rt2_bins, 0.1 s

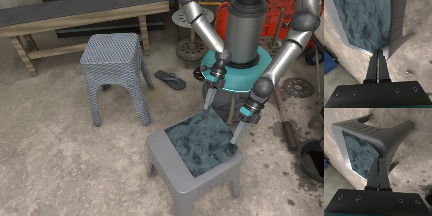R 330 57 348, 56 11 -82, -81 26 -52, 2. L 403 242 344, 59 -1 -81, -78 24 -58, 2. Camera 962 473 1158, -45 -51 -73, -69 72 -8

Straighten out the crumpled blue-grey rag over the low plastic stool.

0 127 128 145 129 129 128 255 126 129 143 130 130 129 246
